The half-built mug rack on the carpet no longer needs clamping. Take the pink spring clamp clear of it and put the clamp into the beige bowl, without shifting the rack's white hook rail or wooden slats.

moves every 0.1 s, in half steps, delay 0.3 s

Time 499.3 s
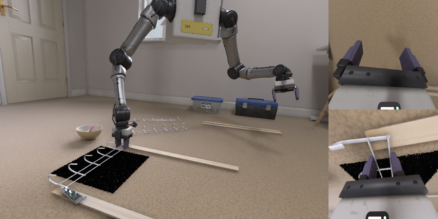C511 R450601472500600501594500466036e439484511 L676528496495585448413522545094e639488592

R499500498
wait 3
R500500496
R501502493
R501504493
R501506497
R500504500497500495500
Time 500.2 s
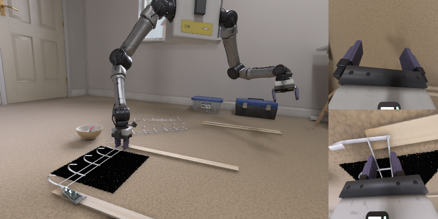C511 R450601471500600501594500466036e439484511 L676528496495585448413522545094e639488592

R500500500495500487500
R496496500493500483500
R496498500494500485515
R497498499497500490500
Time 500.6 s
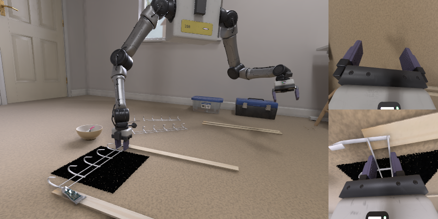C511 R450602471503600500594497467036e440484510 L676528496495585448413522545094e639488592

hold
hold
hold
hold
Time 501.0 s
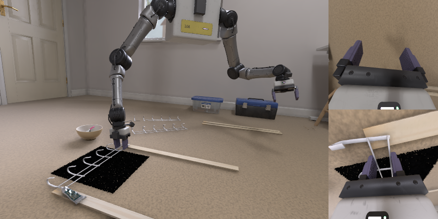C511 R449601471512599497594488467042e439484511 L676528496495585448413522545094e639488592

hold
hold
hold
hold
